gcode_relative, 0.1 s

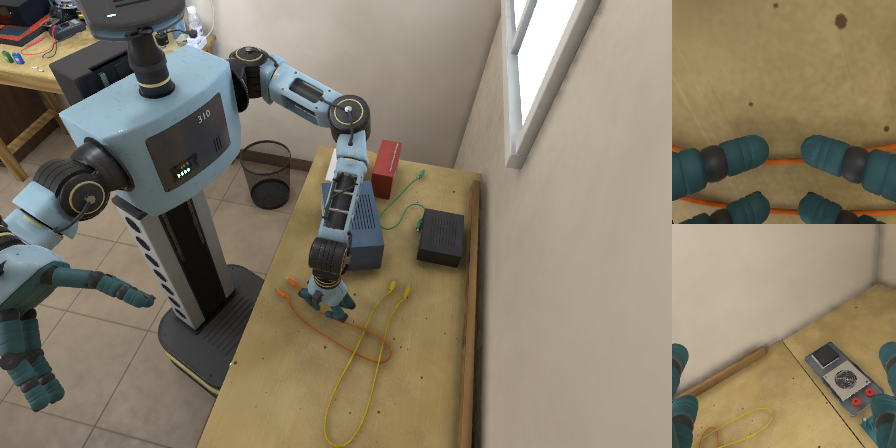R 430 -402 499, 90 2 -44, -11 -96 -27, 112, tips 19 -66 131, 19 66 131, -19 66 131, -19 -66 131. L 462 -4 18, -1 0 -100, 100 1 -1, 15, tips 19 16 109, 19 -15 109, -19 -16 109, -19 16 109. Base. Camera 753 -423 946, -35 54 -77, 83 56 2

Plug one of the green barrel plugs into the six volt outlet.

T2 G91 G1 X-0.6 Y5.2 Z24.3 A-0.1 B-0.6 C1.7 S17.4
